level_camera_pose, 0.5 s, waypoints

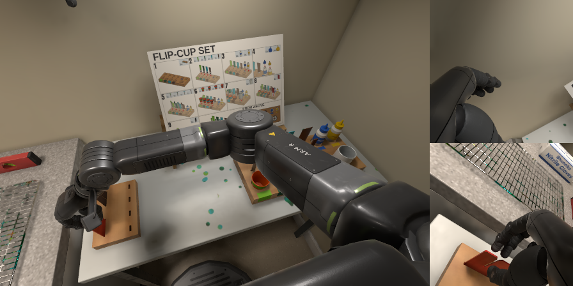R -315 517 170, 0 100 0, -96 0 -27, 18, tips 15 30 125, 24 63 126, 6 63 125, -10 40 67, -21 40 60. L -260 103 455, 0 100 0, 29 0 -96, 96, tips 15 12 123, 21 -106 124, 4 -106 125, -13 -107 122, -28 -104 102. Base. Head -17 50. Camera 616, 0 77 64, 100 0 0
R421629292500600500404500473018t500500500i500500500m500500500r500500500l500500500 L435526364500600500529500404096t500500500i500500500m500500500r500500500l500500500 B500500500 E500500

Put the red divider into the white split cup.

R421630293500600499404500473006t500506500i500494500m500495500r500500499l500499500
